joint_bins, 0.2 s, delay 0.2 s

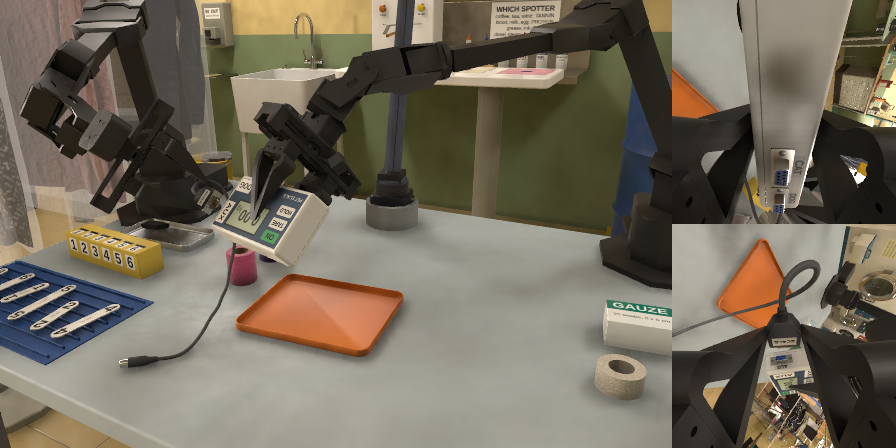R joints 23 24 80 53 84 -35, 419 -144 178, -36 71 -60, -57 34 74, 30. L joints 55 31 66 -28 43 -54, 476 -18 178, 63 -36 -68, 57 -39 73, 33. Camera 1005 264 397, -87 -33 -36, -34 94 -3

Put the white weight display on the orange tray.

131 131 124 127 120 124 77 128 128 128 128 128 129 107
